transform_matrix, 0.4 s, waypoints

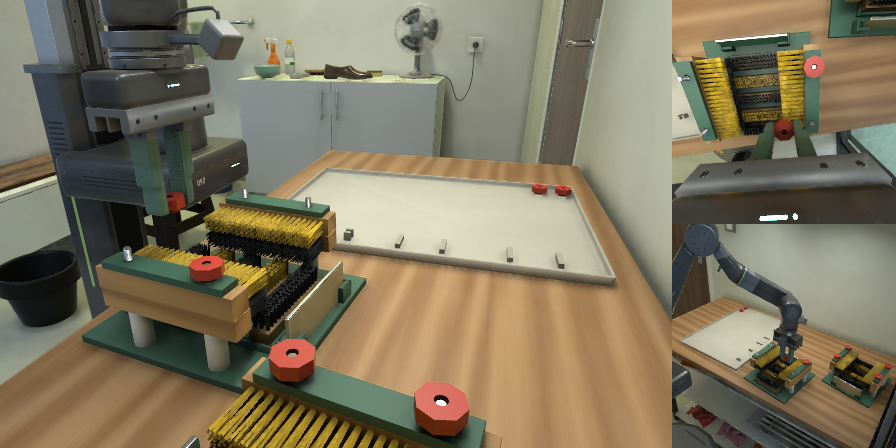R 398 -441 153, 0 0 -100, -8 -100 0, 27. Base. Camera 693 -799 301, -30 88 -38, 95 32 -1
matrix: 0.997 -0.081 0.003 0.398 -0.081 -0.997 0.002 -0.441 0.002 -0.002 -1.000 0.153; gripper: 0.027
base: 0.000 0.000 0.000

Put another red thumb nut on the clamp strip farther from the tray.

matrix: 0.999 0.049 0.001 0.381 0.049 -0.999 -0.003 -0.490 0.001 0.003 -1.000 0.146; gripper: 0.016
